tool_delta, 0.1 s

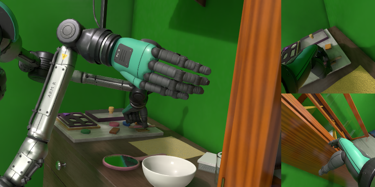R 101 123 789, 96 18 21, 21 3 -98, 96, tips 15 -12 123, 21 106 124, 4 106 125, -13 107 122, -28 104 102. L 56 508 1654, 31 94 15, 45 0 -89, 0, tips 18 -35 106, 19 -56 108, 6 -43 65, -10 -41 57, -22 -41 52. Base. Camera 1312, 2 22 97, 100 -10 0

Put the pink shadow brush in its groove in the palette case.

R500500499500500500500 L490490480494500514500t500496499i500504498m500499499r500498499l500500499 B500500500
